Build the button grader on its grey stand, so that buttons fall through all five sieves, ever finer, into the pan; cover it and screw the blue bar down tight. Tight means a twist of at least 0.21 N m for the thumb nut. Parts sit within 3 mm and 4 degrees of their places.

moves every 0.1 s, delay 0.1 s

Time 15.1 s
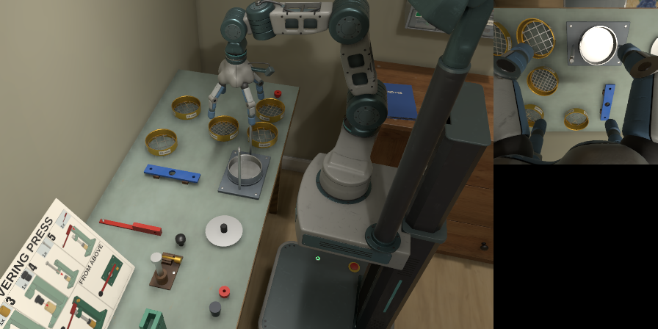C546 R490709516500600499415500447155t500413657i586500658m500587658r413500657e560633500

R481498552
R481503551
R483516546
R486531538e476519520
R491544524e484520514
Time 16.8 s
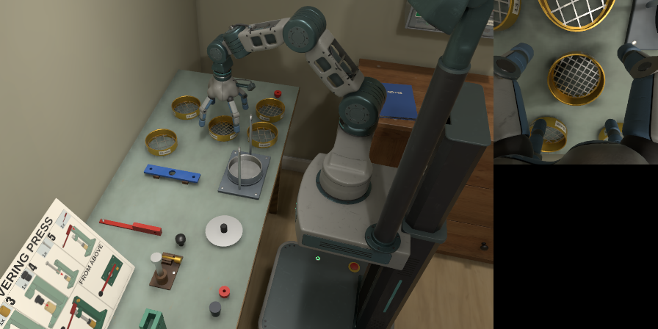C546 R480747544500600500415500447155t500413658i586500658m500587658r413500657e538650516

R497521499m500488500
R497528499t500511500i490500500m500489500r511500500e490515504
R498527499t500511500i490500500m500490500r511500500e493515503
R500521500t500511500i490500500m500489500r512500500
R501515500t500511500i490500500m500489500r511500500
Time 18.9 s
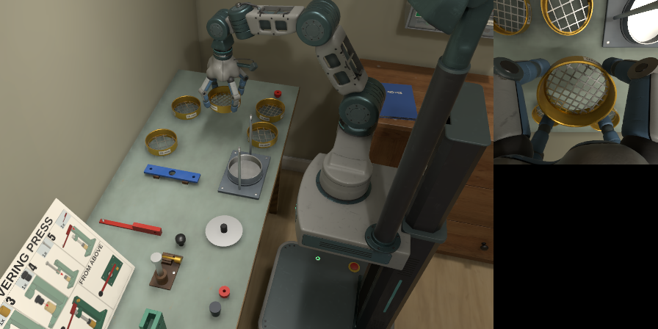C546 R482722537499600500415500447104t500439657i562500658m500562658r439500658e547640509

R515468460
R516470458
R517473455
R517479453
R518486451
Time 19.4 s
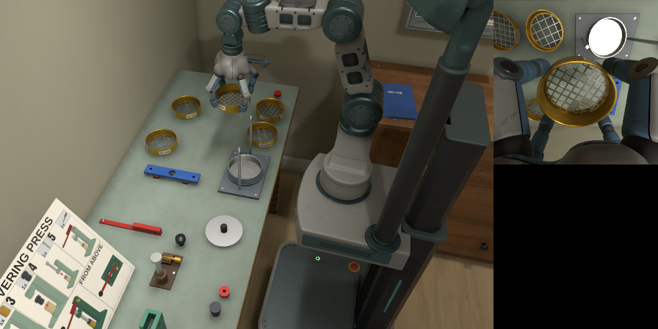C546 R490706515499600501415500447104t500439657i563500658m500562658r439500658e561632499

R517499453
R516516457e514499489
R511532469
R506545484
R501553496
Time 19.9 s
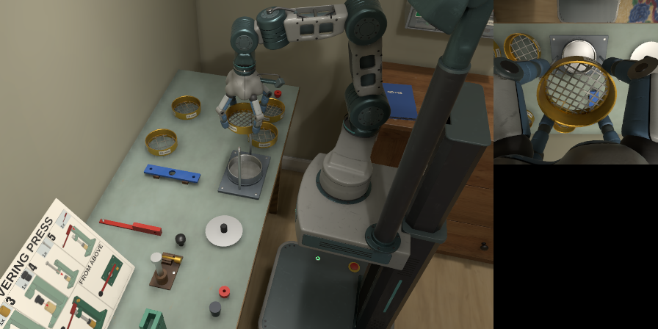C546 R499711492500600501415500447104t500439657i563500658m500562658r439500658e569630493

R500555500
R500553500t500513499i478501497m501477497r522501497
R500552500e478512498
R500546500e479513497
R501536500
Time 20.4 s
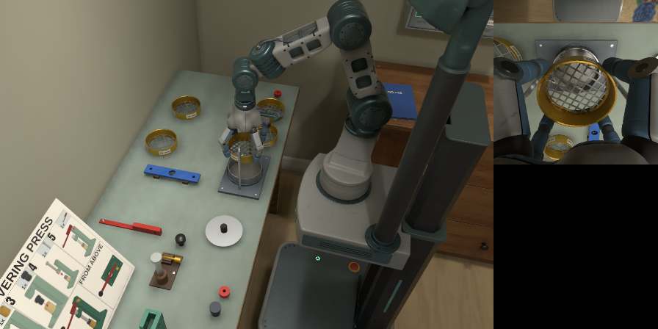C546 R499737492500600500415500447104t500439657i563500658m500562658r439500658e560634493

R500523500i477501498m501478497r522501497
R500511500i478501498m501479498r521501497
Ri478501498m501479498r521501497
Ri479501498m501480498r521501497
Ri479501498m501480498r521501497
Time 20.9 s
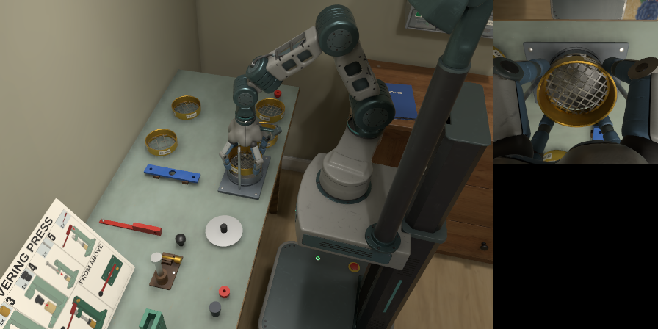C546 R499748492500600500415500447103t500439657i563500658m500562658r439500658e555637492

R500502500i479501498m502480498r520501498
R500507500i479501498m502480498r520501498
R500509501t500512499i479501498m502480498r520501497
R500508501i479501498m502480498r520501497
R500507500i479501498m502480498r520501498
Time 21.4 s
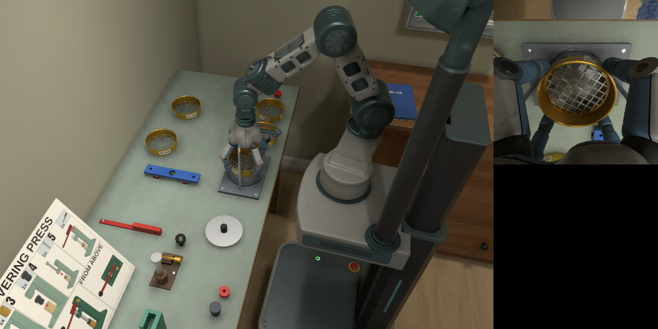C546 R499751492500600500415500447103t500439657i563500658m500562658r439500658e553638492

R500506499i479501498m502480498r520501498
Ri479501498m502480498r520501498
R500501500i479501498m502481498r520501498
Ri479501498m502481498r520501498
Ri479501498m502481498r520501498
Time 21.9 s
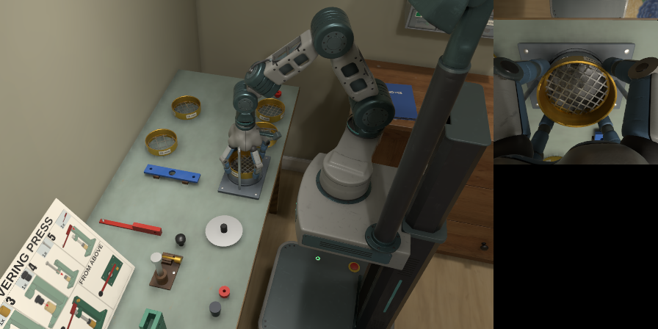C546 R499753492500600500415500447103t500439657i563500658m500562658r439500658e552639492

Ri479501498m502481498r520501498
Rt500506500i489501500m501490500r510501500
R500499500t500499500i501500500m500501500r501500500
R500498500t500498500i502500500m500502500r498500500
Rt500496500i504500500m500503500r496500500
R500492500t500490500i510500500m500509500r489500500
R500481500t500479500i522500500m500522500r478500500
R500468500i519500500r479500500
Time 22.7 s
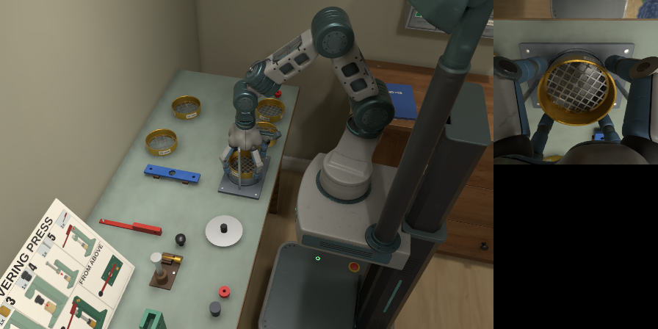C546 R499751492500600500415500447120t500430657i571500658m500569658r431500658e554637492

R500456500t500488500i511500499
R500448500t500495500
R501445501
R503450510e522494501
R507459525e519497503
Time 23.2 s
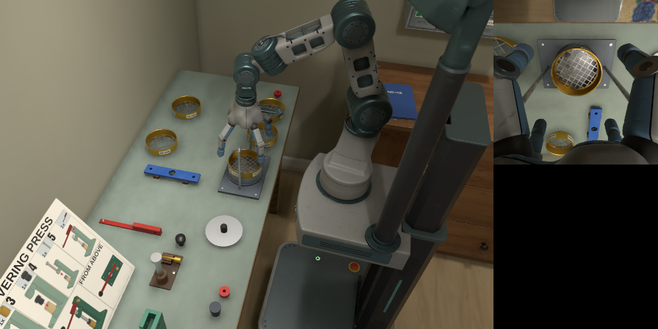C546 R499728493499600500415499447153t500413657i586500657m500586658r413500658e565632493

R512476538e515499505
R514497547
R515513551
R516518551
R516519551
